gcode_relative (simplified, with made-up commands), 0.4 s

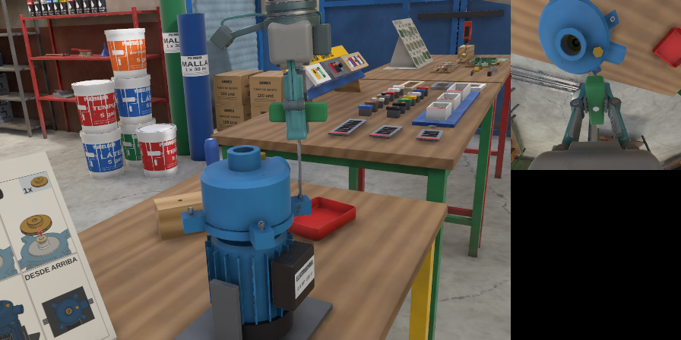R 767 114 305, -3 -2 -100, 33 -94 1, 20. Base. Camera 490 680 451, 50 -81 -31, -86 -51 -5

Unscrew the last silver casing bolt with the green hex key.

G91 G1 X0.8 Y0.0 Z6.0 A0.0 B0.0 C0.0 S11.0
